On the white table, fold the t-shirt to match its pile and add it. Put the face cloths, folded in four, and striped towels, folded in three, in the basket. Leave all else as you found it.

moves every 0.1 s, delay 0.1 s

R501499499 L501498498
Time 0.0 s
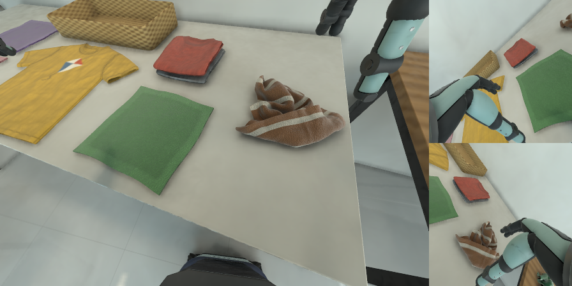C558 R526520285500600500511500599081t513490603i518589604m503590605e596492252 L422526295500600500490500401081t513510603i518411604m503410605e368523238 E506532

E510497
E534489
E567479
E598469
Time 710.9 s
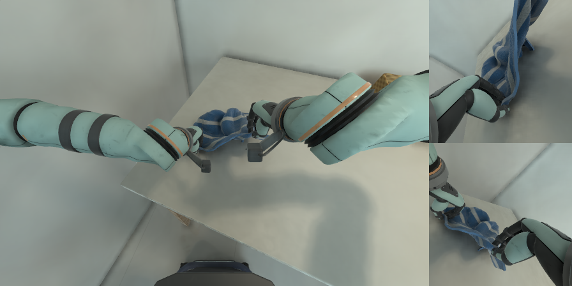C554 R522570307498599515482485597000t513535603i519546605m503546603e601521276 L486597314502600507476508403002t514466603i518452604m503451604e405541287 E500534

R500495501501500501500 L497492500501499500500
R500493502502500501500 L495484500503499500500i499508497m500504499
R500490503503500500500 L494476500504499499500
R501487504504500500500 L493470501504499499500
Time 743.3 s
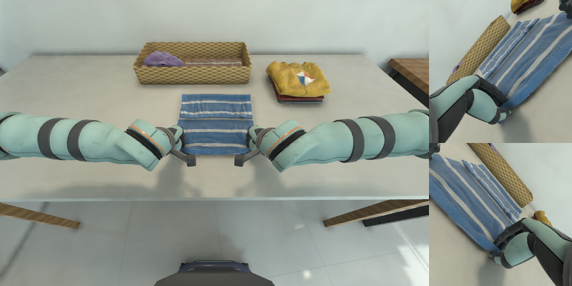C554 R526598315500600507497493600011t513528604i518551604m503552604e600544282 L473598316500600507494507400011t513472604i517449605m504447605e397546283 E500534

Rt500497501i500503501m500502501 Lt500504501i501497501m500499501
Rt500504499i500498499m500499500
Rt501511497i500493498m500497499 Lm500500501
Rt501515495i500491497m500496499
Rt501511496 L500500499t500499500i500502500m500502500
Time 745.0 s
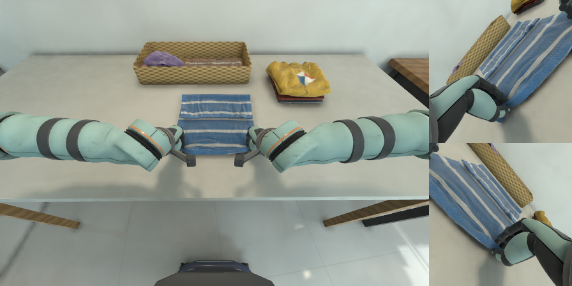C554 R526598315500600508497492600003t514534602i518549604m503550604e600544282 L473598316500600507494507400002t513467603i518452605m504452604e397546283 E500534

R500502499 Lt501488496i499509497m500504499
Ri499493498 Lt501488495i499509497
hold
R500502498 Lt501488495i500510497m500504499
Rt501510497i500492498m500497500 L500501500
Lt501487495i499510496
Rt501511496i500492497
R500502499i500491497m500496499 L500500499
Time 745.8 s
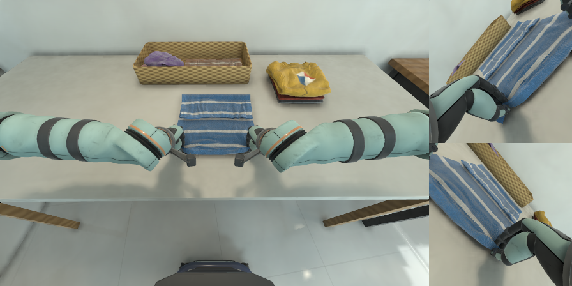C554 R526598315500600508497492600002t514534603i518548605m504549604e600544282 L473598316501600507494507400000t513466603i517453605m503454604e397546283 E500534

hold
hold
R500498499i499491497 L500496500
R500493500t500512496 L500492501
R500486503 L500486504
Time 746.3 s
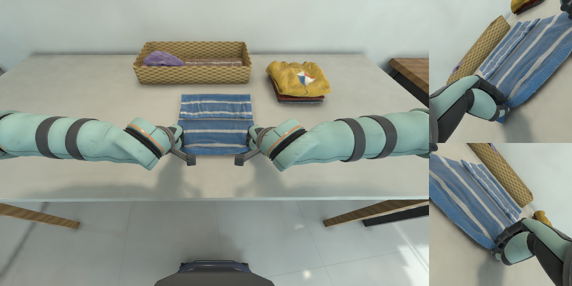C554 R526596315500600507497493600002t514533603i518548605m504548604e601542281 L473596316500600507494507400000t513466603i517453605m503454604e397544282 E500534

R500480505t501513495 L501481506
R499477507499499501500i499490497m500496499 L501477508
R500476510 L500475510
R500476514499500500500i499490496 L500476513499500500500
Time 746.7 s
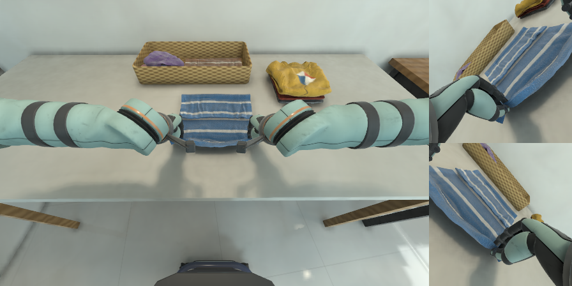C554 R526587319499600506496494600001t514533604i517547605m504547604e601537280 L473587320500600507494507400000t513466603i517453605m503454604e397539282 E500534

R500477516t501514495 L500477516
R500479518499500500500m500496498 L500479518499500500500
R500482519498500500500i500490496 L500482519498500500500
R500483521498500500500 L500484521498500500500
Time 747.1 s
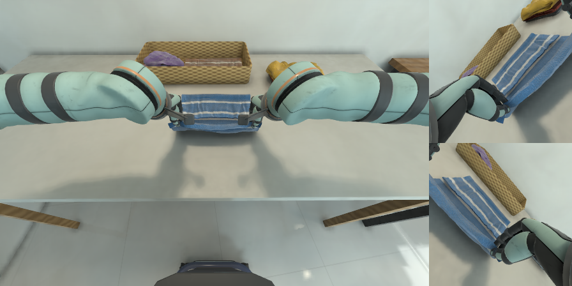C554 R526579327499600503496497600001t514533604i517548605m504547605e599533281 L473578328500600504494504400000t513466604i517453605m503454604e399535283 E500534

R501485523498500500500 L500485523498500500500
R500489524498500500500t501514494 L500488524498500500500
R500492524497500500500 L500492525498500500500
R500496525496500500500 L500497525496500501500
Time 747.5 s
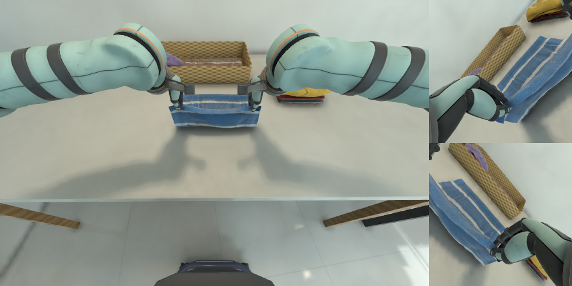C554 R526574338500600499496501600001t514533604i518548605m504547604e596532283 L473574339500600500494500400000t513466604i517453605m503454604e403534285 E500534

R500500526496500500500 L500499526495500501500
R501502526495500499500 L501501526495500500500
R501503526495500500500 L501502526495500500500
R500505525495500500500 L500505525495500500500
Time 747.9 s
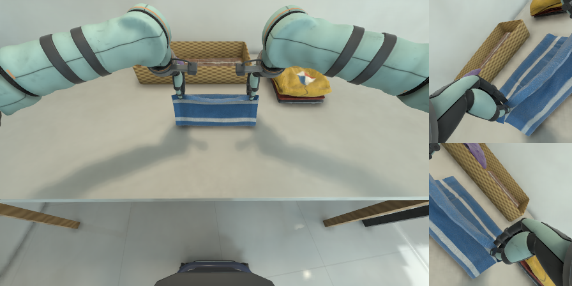C554 R526575348500600491496509600001t514533604i518547605m504547604e591534286 L473574349500600492494492401000t513466604i517453605m503454604e408535288 E500534

R500508523495500500500 L500508523495500500500
R500512522495500499500 L500512522495500501500
R500515521495500499500 L500516521496500501500
R500518519496500500500 L501518519496500500500
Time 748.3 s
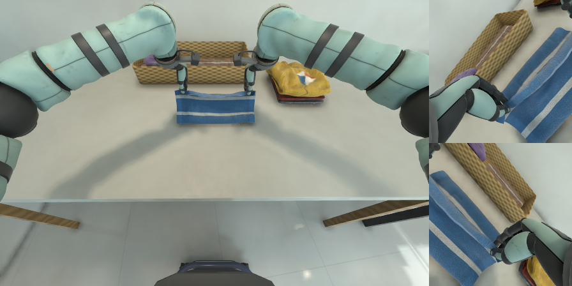C554 R526580360501598481496519598001t514533604i518547605m504547604e579538291 L474580361499598482494482402000t513466604i517453605m503454604e420540293 E500534

R500518517497500500500 L501518516496500500500
R500517513497500500500 L500518513497500501500
R500516509498500500500 L499516510498500500500
R500512506499501500500 L500512506499500500500
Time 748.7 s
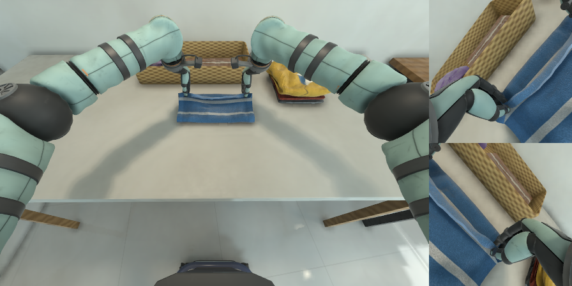C554 R526589366500597476496524597001t514533604i518547605m504547604e571543293 L474588367499597476493476403000t513466604i517453605m503454604e428544294 E500534

R500508504499500499500 L500508503
L500503501500500500500
hold
R501498498
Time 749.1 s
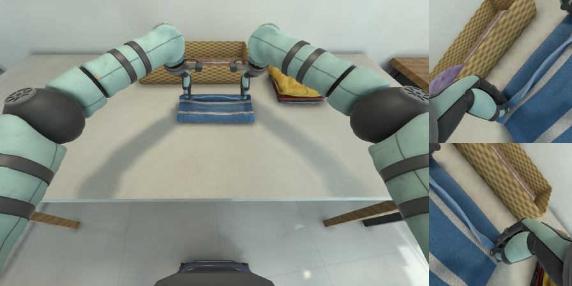C554 R526591368501597475496525597001t514533604i518547605m504547604e569545294 L474591369499597475493475403000t513466604i517453605m503454604e431545295 E500534

hold
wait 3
R500498499501500500500 L500498498501500500500t501487495
R500498499502500501500 L500498499502500500500t501488496i500509497
R500497499503501501500t500510496i499493497m500498499 L499497499503499500500t501492497i500506498m500501499
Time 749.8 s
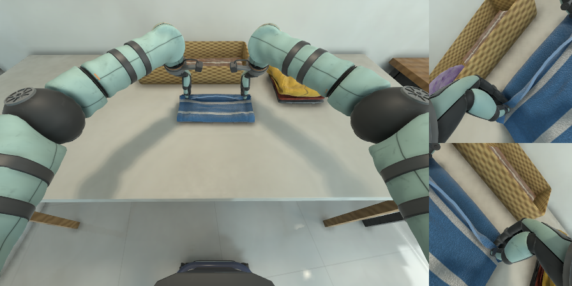C554 R527591368501597476496524597001t514533604i518547605m504547604e570545294 L474591369498597476493476403000t513466604i517453605m503454604e430545295 E500534

R500496500505500500500t499501499i500499499m500501500 L499497500504500500500t500500499i500501499m500498500
R500496501506500500500t499493500i500505500m500506501 L500497500505500500500t500508501i500495500m500493501
R500497501506500500500t499495501i500504501m500504501 L500497500506500499500t500505501i500497500m500496501
R500497500506500500500t499489501i500509501m500508501 L500496501506500499500t500511501i501492501m500492501
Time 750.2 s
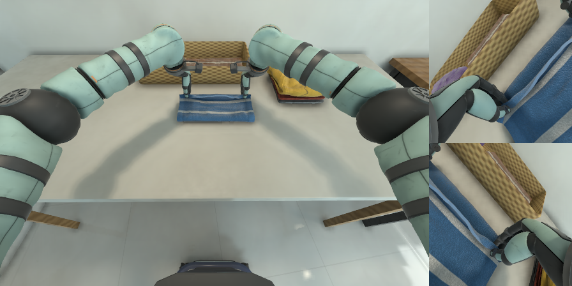C554 R526590369500599483496517598007t513530604i518550605m504550605e572545293 L474590370499599483494483402007t513470604i517450605m503450605e427546294 E500534

R500497500506500501500t500495500i500504500m500503500 L499496501506500500500t500504500i500497500m500497500
R500496501506500501500t500493500i500507500m500507500 L500497500506500500500t500507500i500493500m500493500
R500496501505500500500t500499500i500501500m500501500 L500497500505500500500t500501500i500499500m500499500
R499497500504500500500t500495500i500505500m500505500 L500497500504500500500t500506500i500494500m500494500
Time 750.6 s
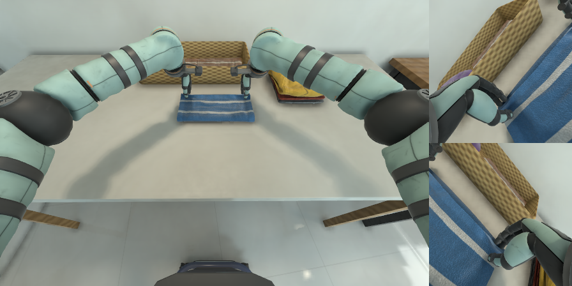C554 R526590371500600492496508600022t513522604i518557605m504557605e575545293 L474590371499600492494492401021t513477605i518444605m503444605e424546294 E500534

R500498499i500503500 Li500496500
R500498499501500500500 L500498499501500499500
hold
hold
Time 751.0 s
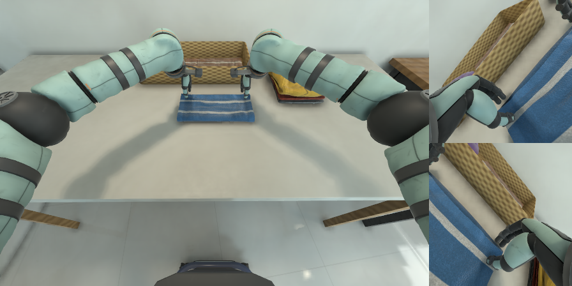C554 R526590371500600495496505600029t512518604i518560605m504560605e576545292 L474589372500600495494495400030t513482605i518440605m503439605e423546294 E500534

hold
R500497495501500500500 L500497495501500500500
R500495492503500500500t500499500i500501500m500501500 L500495492502500500500t500501500i500499500m500499500
R500493488504500500500 L500494488503500500500
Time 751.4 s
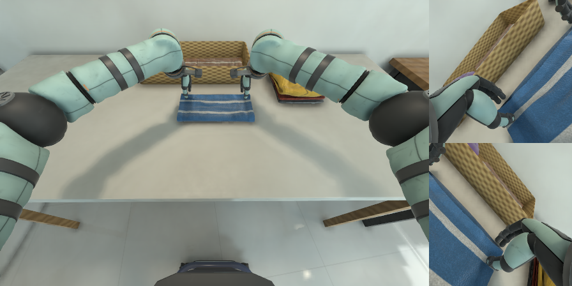C554 R526589370500600497496503600030t512518604i518560605m504561605e578545292 L474589371500600496494496400030t513482605i518439605m503439605e421546293 E500534

R500493485504500501500t500498500i500502500m500502500 L501493484505500500500t500501500i500499500
R500493482505500501500t500499500i500501500e515496495 L501493481506500500500t500501500i500499500
R499494479506499500500t500499500i500501500 L501494480505501500500t500501500i500499500m500499500e485496495
R499496478506499500500 L501496478505501500500
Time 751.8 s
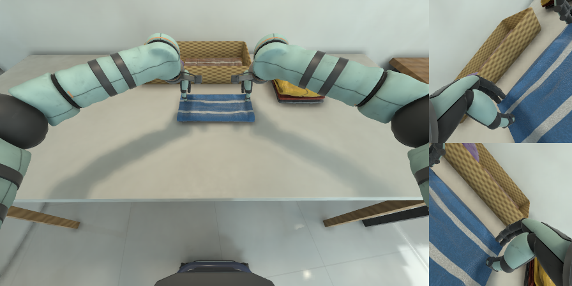C554 R526586363499600505496495600033t512517604i518562606m504562605e586543289 L474587363500600505493504400032t513483605i518438605m503438605e414544291 E500534

R500498477505499500500i500501500 L501498477505501500500t500501500
R500500475505499500500 L501500476505501499500
R499501474505499500500t500499500 L501500475505501499500i500499500
R499501476505500501500 L500501476505501500500
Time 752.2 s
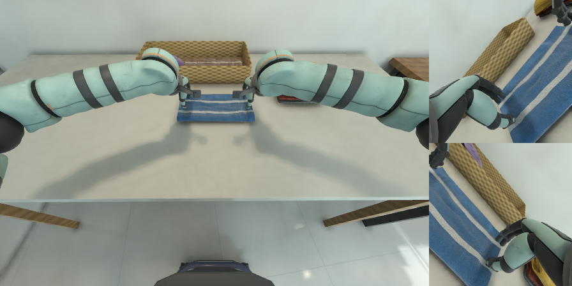C554 R526587354499599513494487599033t512517604i518563606m504563605e591543286 L475587355501599512492512401034t512484604i518438605m503437605e408544289 E500534

R500502479504500501500 L500502479505500500500
R500504485504499500500 L500504485504500500500
R500506492503499500500 L500506492503501500500
R500510496 L500510496
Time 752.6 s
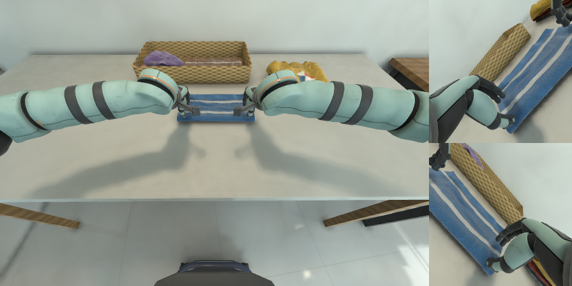C554 R526589347498598520494480598034t512516604i518563606m504563605e596545284 L475589348501598520491520402034t512484604i518437605m503437605e403547286 E500534

R500513498 L500513498
R500512499 L500512499
R500508499 L500508499
L500504498
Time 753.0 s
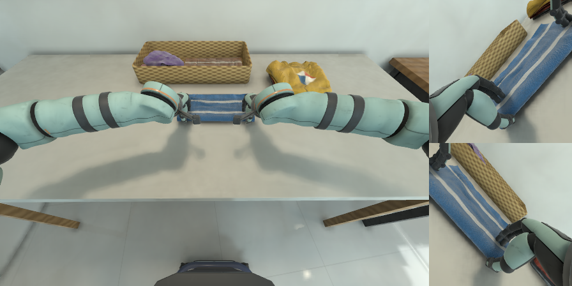C554 R526595346498598520494480598034t512516604i518563606m504563605e596548284 L475595347501598520491520402034t512484604i518437605m503437605e403550286 E500534

hold
L500498499
R500499499
hold
R500500499 L500499499
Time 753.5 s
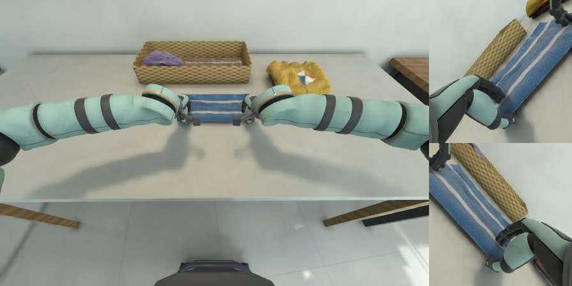C554 R526595346498598520494480598034t512516604i518563606m504563605e596548284 L475595347501598520491520402034t512484604i518437605m503437605e403550286 E500534

R499501499 L500500499
R499501500
R500501500m500501500
L500500499
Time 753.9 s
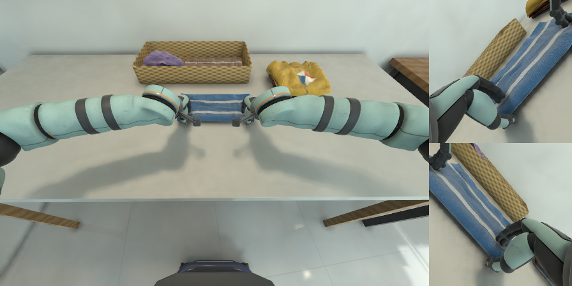C554 R525596347498598520494480598034t512516604i518563605m504562605e596549284 L475595347501598520491520402034t512484604i518437605m503437605e403550286 E500534

R500501499i500499500m499500500 L500501500t500499500i500502500m500501500
R500501500t501505500i500496500m500498500 L500501500t501495500i500503500m500502500
R500501501t501511498i500492498m500496499 L500501501t500498500i500502500
Rt502517497i500489498m500494499 Lt500497500i500502500
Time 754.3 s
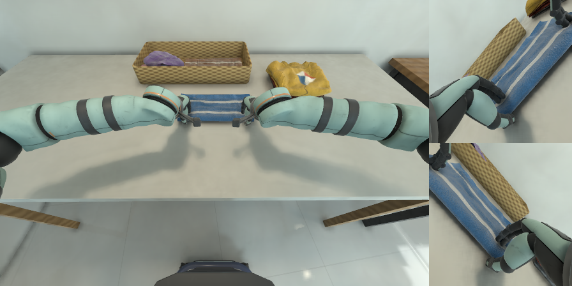C554 R525596347498598520494480598031t512518604i518561606m503562605e596550284 L475596348501598520491520402030t513481605i518438605m503438605e403551286 E500534

R500500501t502517495i500488497m500493498 L500500501t501490498i500507499m500504499
Ri499490498m500494499 L500500501t501483496i500511498m500506499
R500500501t500508498i499492498m500494499 L500501501t501482495i500512497m500507499
Lt501487496i499510497m500507499
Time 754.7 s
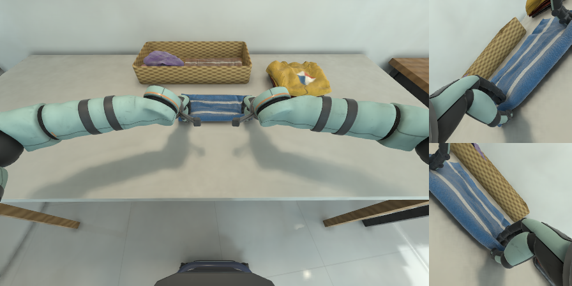C554 R525597347498598520494480598008t514533601i518553604m504556603e596550284 L475597348501598520491520402018t514473603i518444605m503442605e403551286 E500534

R501501500t500507499i500492498m500495500 L500500500t500491497i499509498m501506499
R501501501t500507498
Rt500508497i500491497m500495499 L500500501t500491497i500508498m500506499
R500501501t500509497i500490497m500495499 L500501501t500490496i500509497m500506498
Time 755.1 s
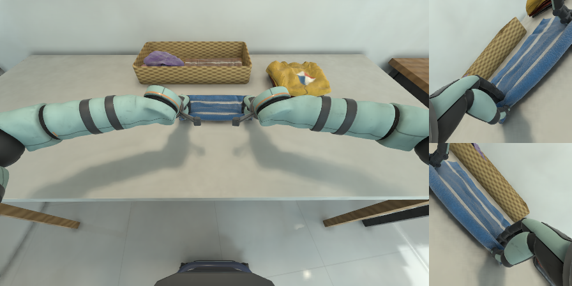C554 R525597348498598520494480598006t515534602i517551604m503553604e596550285 L475597349501598520491520402007t514467602i517449604m504446604e404551287 E500534

R500501502 L500501501
L500501501t501489496i500509497m500506498
R500501501t499510497m500495499 L500500501
R501501502t499511496i499490497 L500500502
